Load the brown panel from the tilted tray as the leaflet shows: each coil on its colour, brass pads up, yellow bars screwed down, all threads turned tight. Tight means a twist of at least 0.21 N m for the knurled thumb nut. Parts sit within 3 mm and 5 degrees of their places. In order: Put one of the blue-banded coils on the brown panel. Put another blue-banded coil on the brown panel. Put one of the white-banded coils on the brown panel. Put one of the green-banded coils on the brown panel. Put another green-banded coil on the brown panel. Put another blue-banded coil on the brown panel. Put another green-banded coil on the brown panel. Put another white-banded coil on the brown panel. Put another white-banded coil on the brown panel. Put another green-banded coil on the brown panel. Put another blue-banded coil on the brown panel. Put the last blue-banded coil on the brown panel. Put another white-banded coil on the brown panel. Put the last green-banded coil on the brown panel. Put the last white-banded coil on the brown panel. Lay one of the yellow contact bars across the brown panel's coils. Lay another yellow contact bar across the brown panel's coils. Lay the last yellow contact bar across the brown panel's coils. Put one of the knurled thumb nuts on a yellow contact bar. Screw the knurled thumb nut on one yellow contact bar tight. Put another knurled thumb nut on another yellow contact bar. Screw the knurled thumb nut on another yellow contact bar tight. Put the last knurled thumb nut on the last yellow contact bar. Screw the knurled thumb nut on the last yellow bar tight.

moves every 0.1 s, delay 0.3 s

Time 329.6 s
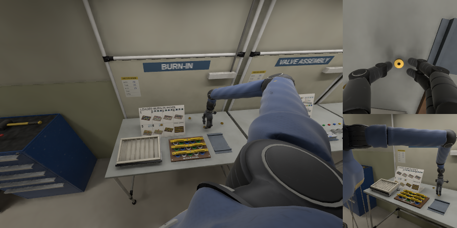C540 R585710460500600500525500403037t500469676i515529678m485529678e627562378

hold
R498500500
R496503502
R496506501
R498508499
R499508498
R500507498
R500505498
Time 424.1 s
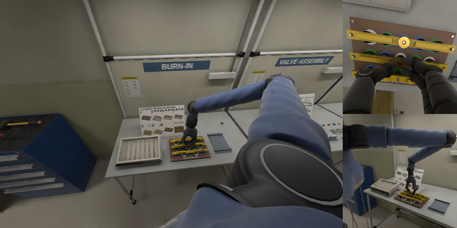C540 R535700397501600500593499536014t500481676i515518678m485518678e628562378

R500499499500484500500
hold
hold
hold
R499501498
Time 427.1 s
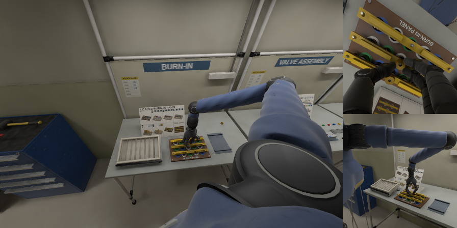C540 R535702397499600500409499459017t500479677i515519678m485517678e630565376

R499501497500548500500t500504499m500500499
R499501496500548499500m500501500
R499501497500548500500
R498501497500549500500i500499500e500501500
R498500497500549500500m500499500
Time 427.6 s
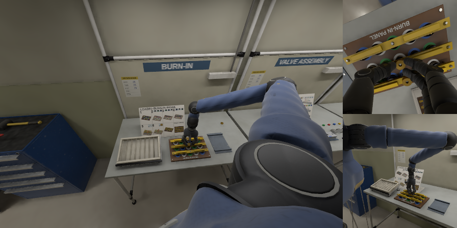C540 R535701397500600500411500545016t500480677i515519678m485518677e629565376

R498500498500548500500
R498501498501548500500t500504500i500498500m500499501
R498501498501547499500
R499501498500532500500e500500500
R499501499500514500500
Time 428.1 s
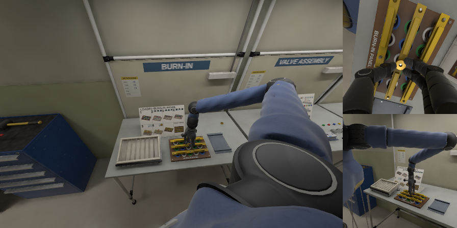C540 R535702397500600501480499598016t500480677i515519678m485518678e630566376

Rt500503499
Ri500497499m500498499
Rt500502498i500498499m500500499
R499498499t500501498i500499499m500501499
R499495499500499500500i500500499
R499495498500484500500t500501499
R500497498500465500500t500499500i500501500m500501500
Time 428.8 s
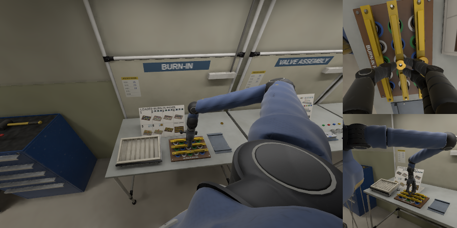C540 R535702397500600500509500600016t500480677i515519678m485519678e629566377

R501498498500454501500t500498501
R501498498500452501500t500498501i500501500e503497498
R501498499500452500500t500498501
R500498500500453500500
R500499499500453500500
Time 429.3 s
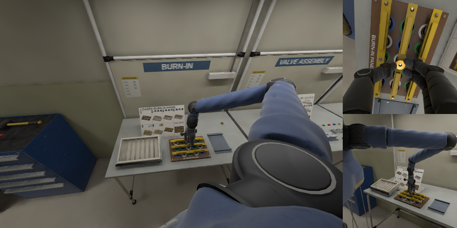C540 R535701396500600500458500591017t500480676i515519678m485520678e630565376

R500499499500452501500e500496500
R500498499500452501500
R499498499500452500500
R500499498500452500500
R499499499500453500500
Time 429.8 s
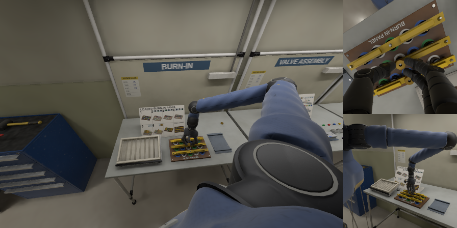C540 R535700397499600500403499524019t500479676i515520678m485520678e630564376

R499498499500453500500
R499498499500452501500e500498500
R499498499500452501500
R499499499500453500500
R499499499500453500500
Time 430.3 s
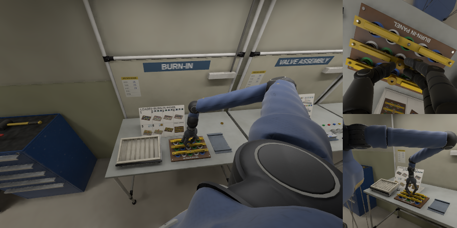C540 R535700397500600499421499439019t500479676i515520678m485520678e630564376

R499499499500452500500e499497502
R500498499500452500500
R499498499500452501500
R499499498500452501500
R499499498500453500500e500499501
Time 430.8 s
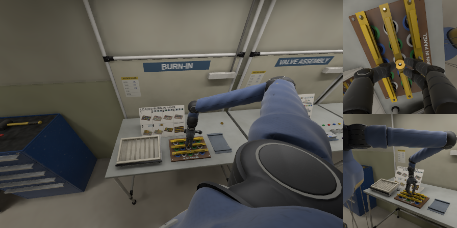C540 R535700397500600499498499400019t500479676i515520678m485520678e628563377

R499498498500453500500t500502500i500499500m500498500
R499498499500452500500t500502499m500499500
R499499498500452501500t500501500e501497500
R499498498500453501500t500502500m500499500
R500498498500453501500t500505499i500497499m500496499
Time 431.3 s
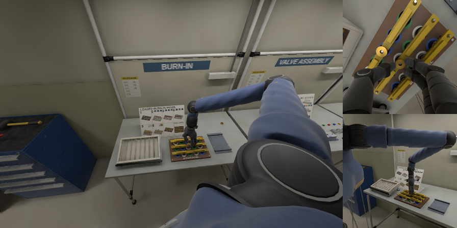C540 R534701397501600499577499436017t500479676i515519678m485519678e627563378

R501499497500452500500t500501500i500499500m500499500
R500499498500452500500t500499501i500500501e500497501
R499498498500452500500t500497501
R500498498500453501500
R501499497500453501500t500499500
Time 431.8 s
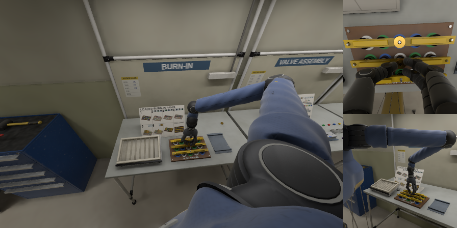C540 R534701397501600500598499520012t500483676i515517677m485517677e627562378

R501499498500465500500
R500498499500484500500
R499498499500496500500
hold
hold
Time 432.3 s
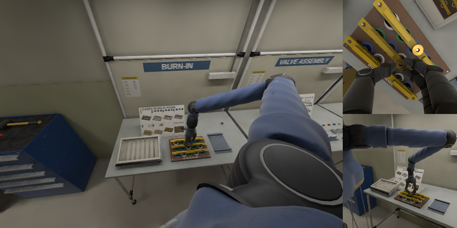C540 R535700397501600500558499582015t500480677i515518678m485517678e628562378

R500500499
R500503499
R499503499500513500500e498498502
R499501499501532500500
R499501499501544500500
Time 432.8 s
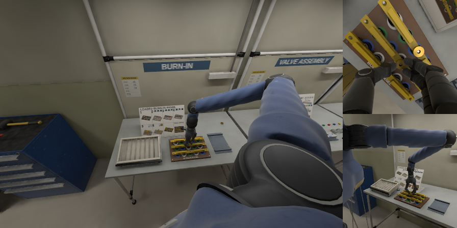C540 R535701397500600500557500582015t500480677i515518678m485517678e627562378

R499501499500548500500
R500501499500548499500
R500501499500548499500
R500500499500549500500e499500500
R500500499500549500500i500499500m500499501
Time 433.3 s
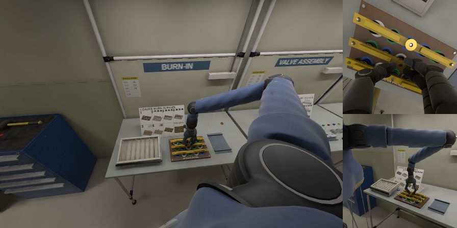C540 R534702397500600500595500531016t500481676i515518678m485519678e627563379

R500500499501549499500
R500500499500549499500i500499499
R500501498500548500500
R500500499500548500500
R501500498500548499500i500499500m500499499e502500499
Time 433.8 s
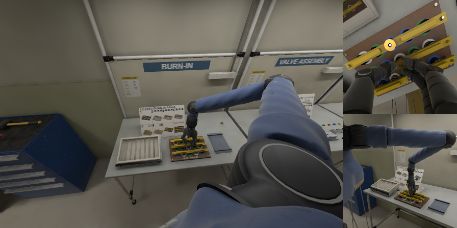C540 R534701397501600500583499445016t500480676i515518678m485519679e627563378

R500500498500549499500
R500500499500549499500m500499499
R501500498500548500500
R501500498501548500500e502500498
R501500498500549499500t500501500m500501500
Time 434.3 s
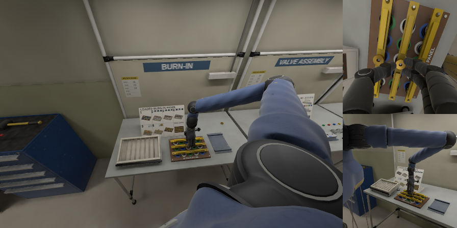C540 R534702398500600499509499400016t500480677i515518678m485518678e628564378

R500500498500549499500t500502500
R499500498500549500500i500500501
R499500498500548500500
R500500497500548500500i500501501e501500499
R500500497500549500500t500503499
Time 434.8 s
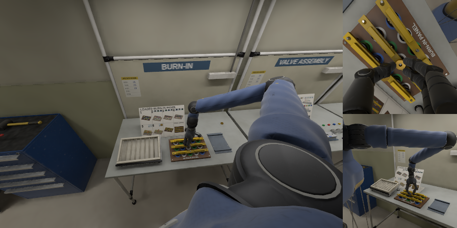C540 R535702398500600500428500431016t500479677i515517678m485518678e629565377

R499500498500549500500t500504499
R499500497500548500500
R498500497500548500500i500501500
R498500498500549500500t500504499e500500500
R498500498501549499500i500501500m500499500
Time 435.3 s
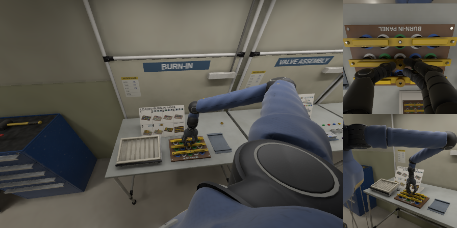C540 R535702397499600500401499512016t500479677i515518678m485518678e630565376

R498500498501549500500t500504499
R498500499500548500500t500504499
R498500499500548500500
R497500499501549500500e499500501
R498500499501540500500t500504499
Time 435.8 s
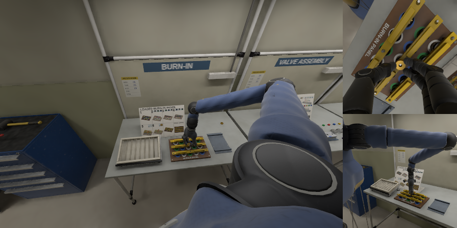C540 R535702397500600501448499585016t500480677i515519678m485519678e630566376

R498499500500521500500i500499500
Rm500498500
R499500500501501500500
Rt500504498
Rm500498499
